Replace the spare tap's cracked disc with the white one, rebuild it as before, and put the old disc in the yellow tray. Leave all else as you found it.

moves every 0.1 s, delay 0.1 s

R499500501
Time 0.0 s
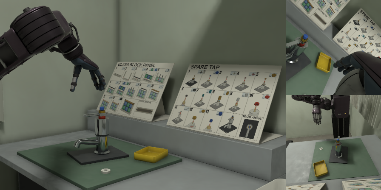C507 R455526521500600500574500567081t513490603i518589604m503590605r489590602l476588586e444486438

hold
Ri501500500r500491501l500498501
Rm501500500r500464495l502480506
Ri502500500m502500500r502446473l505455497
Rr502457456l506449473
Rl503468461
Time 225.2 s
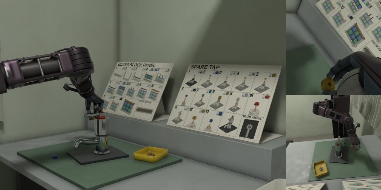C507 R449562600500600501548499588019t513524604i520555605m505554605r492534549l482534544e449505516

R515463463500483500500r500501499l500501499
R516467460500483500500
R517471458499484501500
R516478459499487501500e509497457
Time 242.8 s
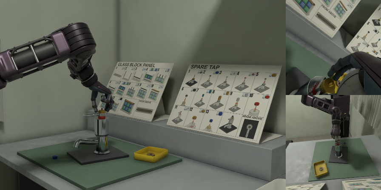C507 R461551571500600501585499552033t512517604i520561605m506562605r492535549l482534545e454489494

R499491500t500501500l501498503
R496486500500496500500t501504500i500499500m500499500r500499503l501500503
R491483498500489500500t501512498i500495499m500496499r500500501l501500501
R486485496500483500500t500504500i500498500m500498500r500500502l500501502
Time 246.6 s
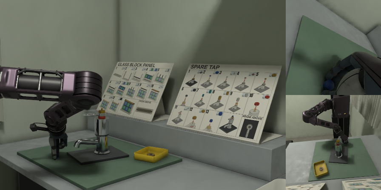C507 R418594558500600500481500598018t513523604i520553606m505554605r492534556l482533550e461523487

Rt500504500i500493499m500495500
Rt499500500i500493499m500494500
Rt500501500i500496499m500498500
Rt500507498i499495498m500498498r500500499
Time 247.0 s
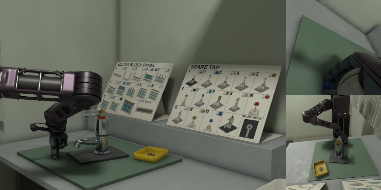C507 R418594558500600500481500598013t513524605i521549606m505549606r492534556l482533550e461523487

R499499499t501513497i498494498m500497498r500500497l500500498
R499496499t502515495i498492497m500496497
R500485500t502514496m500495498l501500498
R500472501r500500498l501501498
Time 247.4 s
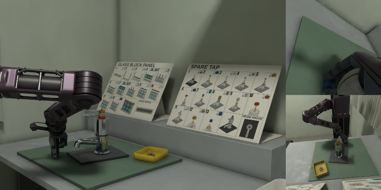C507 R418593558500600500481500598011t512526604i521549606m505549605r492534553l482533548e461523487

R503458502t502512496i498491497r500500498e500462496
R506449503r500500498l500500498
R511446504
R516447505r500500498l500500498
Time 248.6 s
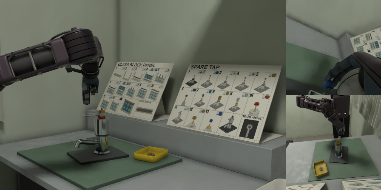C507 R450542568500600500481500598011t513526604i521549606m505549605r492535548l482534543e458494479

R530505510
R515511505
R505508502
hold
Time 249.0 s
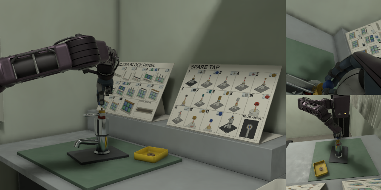C507 R461545571500600500481500598011t514526605i521549606m505548605r491536547l482535543e459498483

R498500500
R498500500
hold
R499501500
R498503500
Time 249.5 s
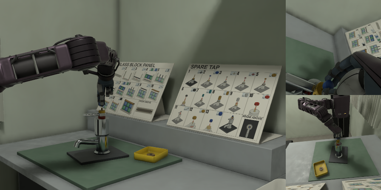C507 R461545571500600500481500598011t514526605i521549606m505548605r491536547l482535543e459498483

R498504500t501513496m500497499r500501500
R498505500
R498506500
R498506500t501510497i498493498
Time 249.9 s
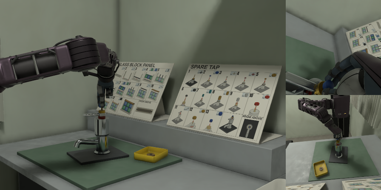C507 R461547571500600500481500598011t513526605i521549606m505549605r491536547l482535543e459499483

R499504500t501503499i499498499m500499499
R499504500t501499500i500501500m500501500
Rt501496500i500503500m500503500
Rt500495500i500505500m500505500
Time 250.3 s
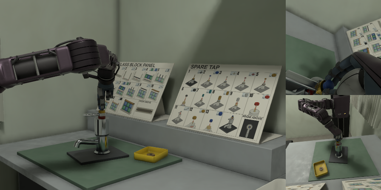C507 R462549571500600500481500598013t513525604i521550606m506550605r491536547l482535543e459500483

Rt500493500i500509499m500508500r500498503l500498502
Rt499498500i499507499r500499503l500499502
Ri499503499m500503500r500499504l500498504
R498497500
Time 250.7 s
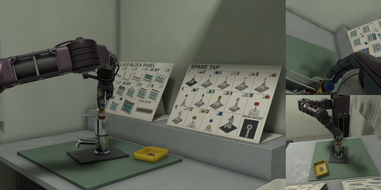C507 R461549571500600500481500598026t513519604i520558605m506557605r491535549l482534544e459500483

R497491501t500501500i500499500l500500501
R497488502t500506500i500496500m500495500r500499504l501500503
R498491501i500496500
R499495500t500505500i500495500m500495500
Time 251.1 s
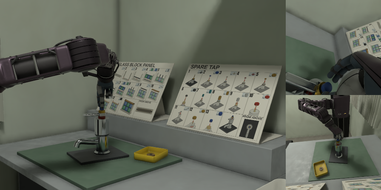C507 R461546571500600500481500598023t513522605i520557605m506557605r491535552l482533547e459499484

R499497500t500504500i500495500m500495500
Rt500504500i500495500m500495500
Rt500504500i500495500m500495500
Rt500505500i500495500m500494500
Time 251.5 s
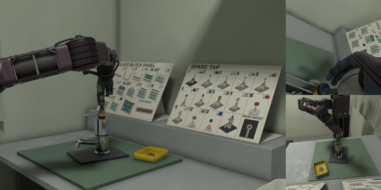C507 R461545571500600500481500598011t513528605i520551605m506550605r491534555l482533550e459498484

Rt500505500i500495500m500494500
Rt500505500i500495500m500495500
R499501500t500505500i500495500
R499502500t500504499i500498499m500497499
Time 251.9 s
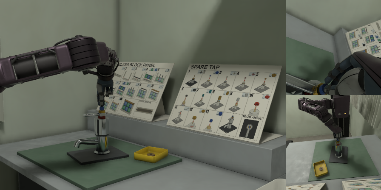C507 R461545572500600500481500598000t513533605i520545606m506543606r491534555l482533550e459498484

R499504500t501511496i499494498m499494497r500500498l500500499
R499505500t500509497i499495498m499496498l500500498
R499507500t500506498i499498499r500500497
R499509501t501511496i499497499m500496498l500500498
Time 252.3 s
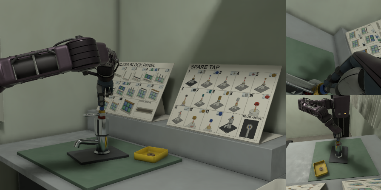C507 R461546571500600500481500598000t512535604i520540605m505541605r491534554l482533549e459499484

R499511501t502514495i498495498m500494497r500500498l501500498
R500513501t502515494r500500498
R500514501t502513495i499496498m499495498r500500498l501501498
Rt502514495m499494498r500501498e500501500
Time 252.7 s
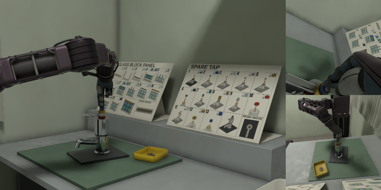C507 R461547571501600501481499598000t512535605i519540605m506540604r492534551l482533546e459499484

Rt501509497i500499499m499497499l500501499
Rr500501500
Rm499498500l500500501
R500512501r500500501
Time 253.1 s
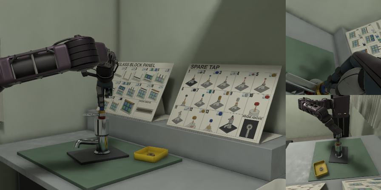C507 R461547571501600501481499598000t512534605i519539604m505538603r492535550l482534545e459499484

R500514502
R500515502
hold
R501514502t502512497
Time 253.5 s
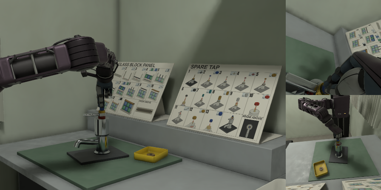C507 R460547571501600501481499598000t512533605i519538604m504536603r492535551l482534546e459499484

Rt502513496
Rt502514495i499499499m500499500
R501515502t502515495i499498499r500500499l500500499
R501516502t502516494i499497499
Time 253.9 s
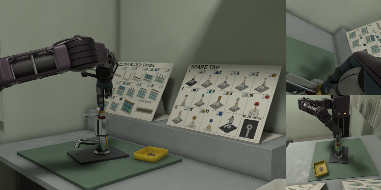C507 R460547571501600501481499598000t512533605i519539604m504535602r492535551l482534546e459499484

R501517503t502517493m500499499r500501498
Rt502518493i499495498m500499500r500501499
Rt502518493i498494497m500498499
Rt502519492r500500499l500500499
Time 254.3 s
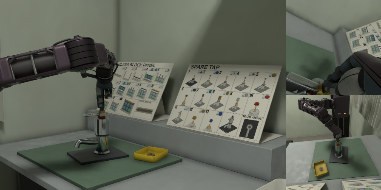C507 R460548571501600501481499598000t513535604i520540605m504534602r492535549l482534545e459499484

Ri497493497r500501498l500501498
R501512504
R501504504
R501495504
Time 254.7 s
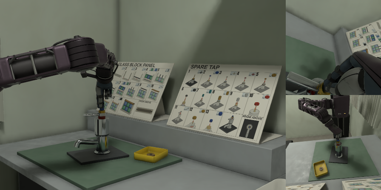C507 R460548571501600501481499598000t513536604i520541605m505534602r492536548l482535543e459499484

R501488504
R500479502t501516493i498494497m500500499
R499473498t500499499i502509502m501512503r500499501l501499502
R500467490t499479501i501522501m502527504r500498505l501498505e497486491
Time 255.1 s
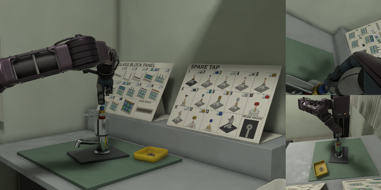C507 R461543572500600500481500598000t514538604i520542606m505535602r492536547l482535543e459497484

R503464480t498470501i501526500m501529503r500498507l501498506e497485483
R504466471t498473501i499519499m500525501e497488475
R506470464i499510498m499513499r500500504l500500503e497493468
R506477461i499504499e498497467
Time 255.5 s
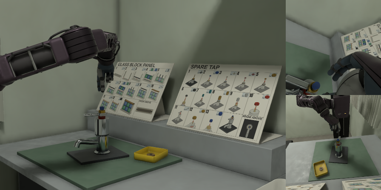C507 R463529564500600500481500598040t512513605i521567606m506565606r492534554l483533549e457492477

R505483463e498501468
R505488468e497501473
R504493476
R502496484
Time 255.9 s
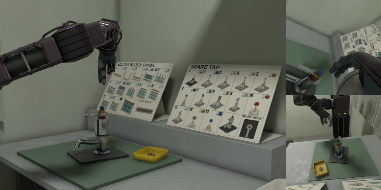C507 R466521549500600500481500598051t512508605i520570605m506570605r492534556l482533550e456491464

hold
hold
hold
hold
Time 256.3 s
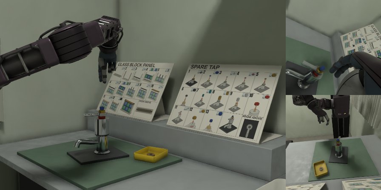C507 R466520545500600500481500598051t512508605i520571605m506571605r492534556l482533550e456492461

R497504509t500506500i500495500m500495500
R495510519
R493515530t500506500i500495500m500495500
R492519536t500504500i500495500m500495500
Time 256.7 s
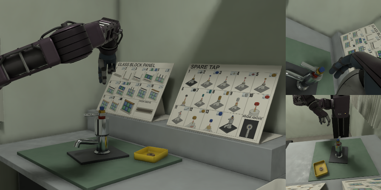C507 R466522548500600500481500598044t512511605i520567605m506567605r492534556l482533550e456492464

R491523539t500504500i500495500m500495500
R491526537t500504500i500495500m500495500e502503531
R492529532t500504500i500495500m500495500
R494531526t500504500i500495500m500495500
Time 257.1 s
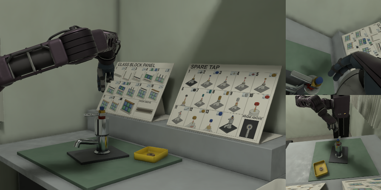C507 R463532564500600499481501598033t512516605i520561605m505561605r492534556l482533550e458493477

R496530517t500505500i500495500m500495500
R497524509t500505500i500495500m500495500
R497513503t500505500i500495500m500495500
Rt500505500i500494500m500495500
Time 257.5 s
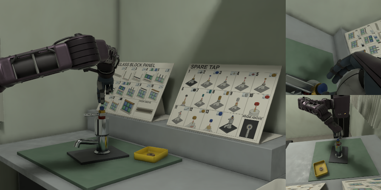C507 R461544571500600500481500598022t513521605i520555605m505555605r492534556l482533550e459498484

Rt500505500i500494500m500495500
Rt500505500i500494500m500495500
Rt500505500i500494500m500495500
Rt500505500i500494500m500495500
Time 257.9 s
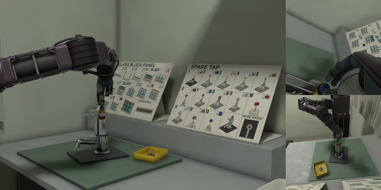C507 R461545572500600500481500598009t513527605i520548606m505549605r492534556l482533550e459498484

Rt500506500m500495500
R499500500t500506500i499497499m500496500
R499500501500499500500t500504499i499498499m500499499
R499501501t501509497i498495498m499495498r500500499l500500499
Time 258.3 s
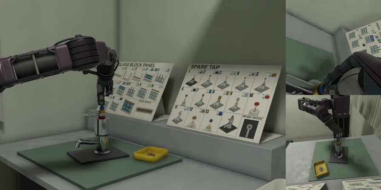C507 R461545572500600500481500598000t513533605i520542606m506543606r492534556l482533550e459498484

R499501501t502520491i497490496m499490495r500500497l500500498
R499501501t502515494i498492497m499492497l501500498
R499501500t501504498i500497499m500498499l501500498
R499503500t500502499i500498499m499499499r499500498l500500498
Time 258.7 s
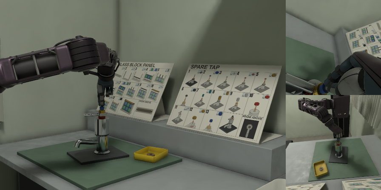C507 R461546572500600500480500598000t513537604i519541605m506541605r492534553l482533549e459499484

R498505500m499500500r499500498l500500498
R498508500t501513495i498493497m499494497
R499511500t503525487i496487494m499488493r500501498l500501499
R499513500t505531481i495484491m499485490l500501498
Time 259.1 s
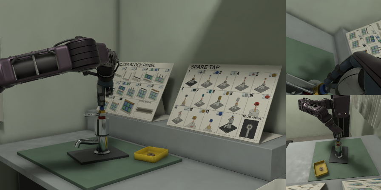C507 R461546572500600501480499598000t512536604i520541605m505541605r491534551l482533546e459499484

R500516501r500501498
R501518502t505528483i496484492r500501498l500500498e501504501
R501519501t505527483r500501498l500501498
R501521501r500501498
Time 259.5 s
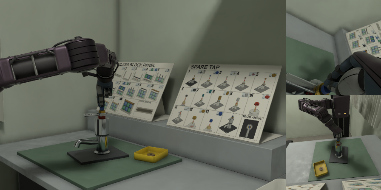C507 R461546572501600502480499598000t512540602i519540604m504539603r492535549l482534544e459499484

R501522502
R501523502m499487492
hold
hold
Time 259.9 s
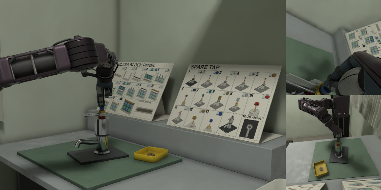C507 R461547572501600502480498598000t512540602i519539604m504539603r492536547l482535543e459499484

R501517502t504524486i496488493m499489493
R501510502t504519490i497490495m499491495
R501504502t503516492i497492496m499493496
R500498501t502513494i498493497m499494497
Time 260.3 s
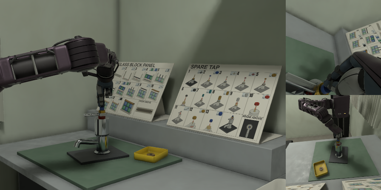C507 R461546572500600501480500598000t513540602i519539604m505540604r492536547l482535543e459499484

R500492501t502512495i499494497m498494497
R499485500t502511495m498495497
R498476497t501500499i499501500m501503500r500500501l500500501
R499471493t500482502i501516502m501518502r500498503l501497503e496485494
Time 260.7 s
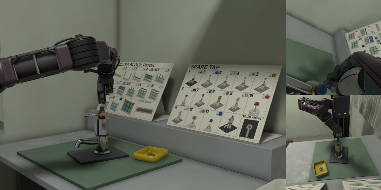C507 R461542572500600500480500598000t512541602i520540604m504540604r492536547l482535543e459498484

R502467485t500469503i500528501m500529502r500498507l501498506
R504466476t500469502i500525500m501525501l500499504
R505468466t500481500i499517499m501515499l500500502
R506473461m501506499r500500502l500500501
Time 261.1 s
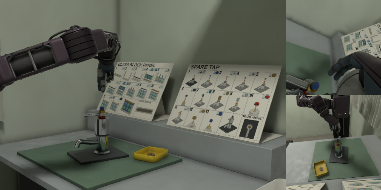C507 R463529564500600500480500598042t513512605i521566606m505567606r492534554l482533548e457492479

R506480462l500500501
R505486466r500500501l500500501
R504492473l500500501e497500477
R502495480
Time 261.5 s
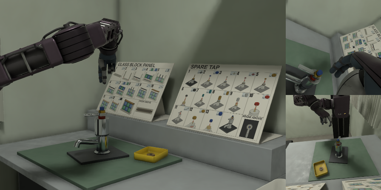C507 R466521549500600500480500598051t512508604i520570605m505571605r492534555l482533549e457492466

R500498490
R499499497
hold
R499500501
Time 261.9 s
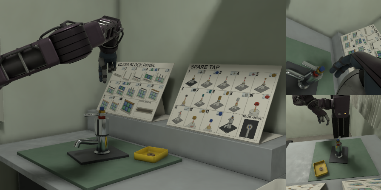C507 R467520545500600500480500598051t512508604i520570605m505571605r492534555l482533550e456492461

hold
hold
hold
hold
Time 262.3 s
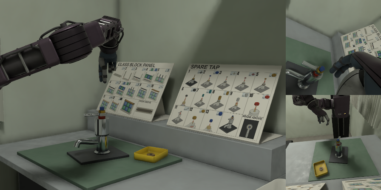C507 R467520545500600500480500598051t512508604i520570605m505571605r492534555l482533550e456492461

hold
hold
hold
hold
